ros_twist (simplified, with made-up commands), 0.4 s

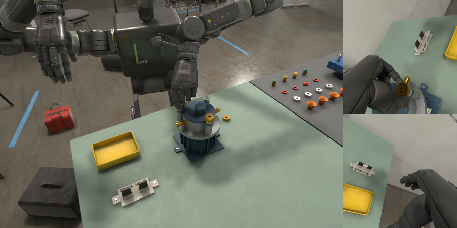R 436 -250 1129, 0 0 -100, 100 0 0, 96, tips 15 -12 123, 21 106 124, 4 106 125, -13 107 122, -28 104 102. L 480 53 980, 0 0 -100, -93 37 0, 12, tips 13 -27 124, 16 -66 125, 7 -43 66, -10 -41 58, -21 -40 52. Base. Camera 1037 -51 1417, -76 10 -65, 17 98 -5

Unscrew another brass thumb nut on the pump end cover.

right_twist: {linear: {x: 0.000, y: 0.001, z: 0.000}, angular: {x: 0.00, y: 0.00, z: 0.00}}
right_gripper: {position: 0.096}
right_thumb: {thumb_x: 0.000, thumb_y: 0.000, thumb_z: 0.000}
right_index: {index_x: 0.000, index_y: 0.000, index_z: 0.000}
right_middle: {middle_x: 0.000, middle_y: 0.000, middle_z: 0.000}
right_ring: {ring_x: 0.000, ring_y: 0.000, ring_z: 0.000}
right_little: {little_x: 0.000, little_y: 0.000, little_z: 0.000}
left_twist: {linear: {x: 0.001, y: 0.001, z: 0.001}, angular: {x: 0.00, y: 0.01, z: -0.01}}
left_gripper: {position: 0.000}
left_thumb: {thumb_x: -0.001, thumb_y: 0.007, thumb_z: 0.001}
left_index: {index_x: -0.001, index_y: -0.006, index_z: 0.001}
left_middle: {middle_x: 0.000, middle_y: -0.003, middle_z: -0.006}
left_ring: {ring_x: 0.001, ring_y: -0.002, ring_z: -0.002}
left_little: {little_x: -0.001, little_y: -0.003, little_z: -0.002}
cmd_vel: {linear: {x: 0.000, y: 0.000}, angular: {z: 0.000}}
